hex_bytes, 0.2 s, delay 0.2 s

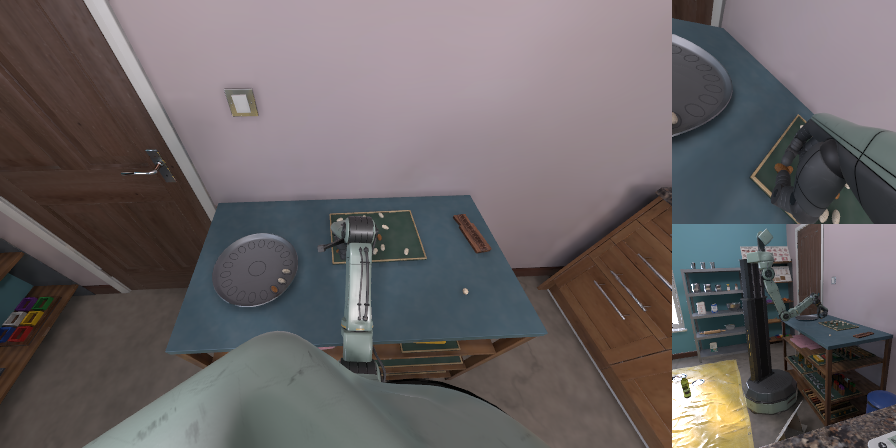R 17 726 494, 2 100 -6, -21 6 97, 1, tips 22 40 129, 24 68 131, 8 53 78, -14 51 69. Base. Camera 1602, 0 76 65, 100 0 0

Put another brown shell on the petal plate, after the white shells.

A6B84D7FC83E7FC804FFF800800800800800800800800800800800800800800800
